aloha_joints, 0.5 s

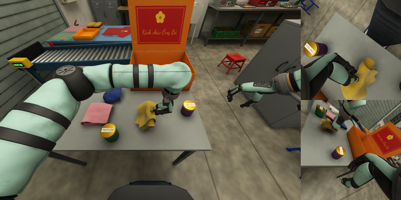R joints 81 113 -68 119 135 -54 -11, 461 -344 160, 0 -1 -100, 71 71 -1, 30, tips 13 18 104, 18 61 105, 4 61 105. L joints 106 21 -77 83 132 -120 33, 458 -23 91, 3 74 -67, 3 67 74, 2, tips 11 -24 105, 18 -39 105, 4 -39 105. Torso joints 149. Base. Head 0 36. Camera 212 -2 474, 64 0 -77, 0 -100 0
[1.853, 0.358, -1.343, 1.453, 2.300, -2.093, 0.581, 0.03, 0.011, -0.024, 0.105, 0.018, -0.039, 0.105, 0.004, -0.039, 0.105, 1.407, 1.965, -1.183, 2.075, 2.362, -0.938, -0.197, 0.38, 0.013, 0.018, 0.104, 0.018, 0.061, 0.105, 0.004, 0.061, 0.105, 0.149, 0.000, 0.000, 0.000, 0.001, 0.621]

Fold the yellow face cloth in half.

[1.859, 0.248, -1.380, 1.345, 2.287, -2.100, 0.577, 0.00, 0.018, -0.066, 0.082, 0.014, -0.014, 0.088, 0.005, -0.025, 0.097, 1.407, 1.965, -1.183, 2.075, 2.362, -0.938, -0.197, 0.38, 0.013, 0.018, 0.104, 0.017, 0.061, 0.105, 0.004, 0.061, 0.105, 0.149, 0.000, 0.000, 0.000, 0.001, 0.621]
